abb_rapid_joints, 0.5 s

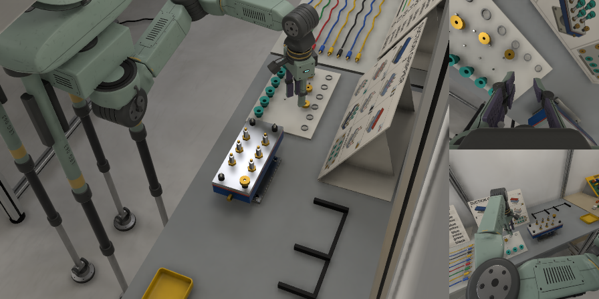R joints -94 106 78 102 71 98 117, 590 309 943, 0 -1 -100, 79 -62 0, 36. Torso joints 606. Base. Camera 1073 -720 2029, -39 53 -75, 85 52 -8
MoveAbsJ [-94.2,105.8,78.1,102.4,71.4,97.8,117.1], vmax, fine, tool0;
g_MoveTo 35.8;
Set_torso [605.8];
Set_base [0.0,0.0,0.0];

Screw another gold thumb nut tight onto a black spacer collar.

MoveAbsJ [-95.6,103.7,83.1,97.2,75.4,94.8,109.9], vmax, fine, tool0;
Set_base [-0.1,0.1,0.0];
